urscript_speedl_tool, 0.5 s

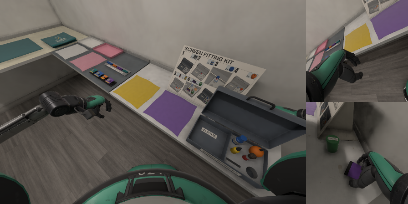R 638 531 286, -20 98 -4, -23 -1 97, 44, tips 15 6 124, 15 87 126, 6 44 74, -10 40 66, -21 39 60. L -243 446 276, 1 100 -1, -38 0 -92, 27, tips 16 -26 125, 24 -67 125, 7 -68 126, -10 -41 66, -21 -40 59. Base. Camera 546, 0 79 61, 100 0 0

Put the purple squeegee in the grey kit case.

speedl(in_tool([0.000, 0.000, 0.001, 0.00, 0.00, 0.00]), a=5) # right
rq_move(189) # right
set_thumb([0.000, 0.009, 0.000]) # right
set_index([0.000, -0.015, 0.000]) # right
set_middle([0.000, 0.000, 0.000]) # right
set_ring([0.000, 0.000, 0.000]) # right
set_little([0.000, 0.000, 0.000]) # right
speedl(in_tool([0.000, 0.000, 0.000, 0.00, 0.00, 0.00]), a=5) # left
rq_move(184) # left
set_thumb([0.000, 0.000, 0.000]) # left
set_index([0.000, 0.000, 0.000]) # left
set_middle([0.000, 0.000, 0.000]) # left
set_ring([0.000, 0.000, 0.000]) # left
set_little([0.000, 0.000, 0.000]) # left
set_base([0.000, 0.000, 0.000])
